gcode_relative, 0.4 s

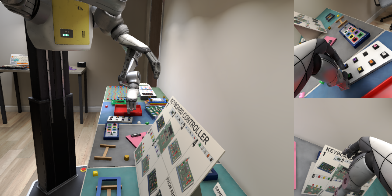R 623 -98 355, 5 3 -100, 91 41 6, 104, tips 9 -10 133, 25 112 135, 7 113 135, -11 113 131. L 350 205 47, 3 -5 -100, -55 83 -6, 0, tips 18 -39 122, 19 -63 124, 7 -47 80, -11 -44 71. Base. Camera 1036 -698 480, -51 81 -28, 84 54 6

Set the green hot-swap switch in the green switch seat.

T1 G91 G1 X-0.4 Y0.0 Z0.2
T2 G91 G1 X0.0 Y0.2 Z-22.8
